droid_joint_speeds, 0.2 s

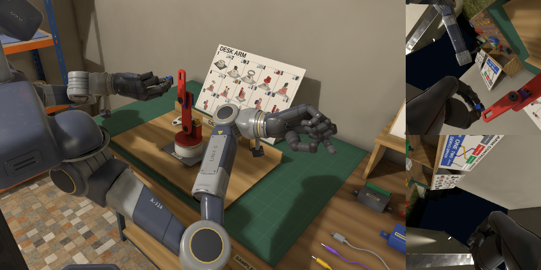R joints 71 74 -69 103 -32 -99 -7, 409 -584 322, -41 -91 -1, 83 -38 41, 0, tips 21 45 81, 18 48 125, 6 43 74, -10 40 66, -22 39 60. L joints 17 71 -67 130 12 -62 -36, 418 -89 301, 97 -22 10, 22 97 3, 7, tips 15 -35 124, 23 -57 126, 6 -58 125, -10 -43 56, -22 -41 51. Torso joints 459. Base. Camera -115 -720 657, 63 56 -55, 68 -73 3

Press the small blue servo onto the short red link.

[-0.14, 0.40, -0.46, -0.24, -0.75, -0.08, -0.08, 1.00, 0.000, 0.000, 0.000, 0.000, 0.000, 0.000, 0.000, 0.000, 0.000, 0.000, 0.000, 0.000, 0.000, 0.000, 0.000, 0.06, 0.00, 0.03, -0.19, 0.06, 0.24, -0.05, 1.00, 0.000, 0.000, 0.000, 0.000, 0.000, 0.000, 0.000, 0.000, 0.000, 0.000, 0.000, 0.000, 0.000, 0.000, 0.000, -0.006, 0.000, 0.000, 0.00]
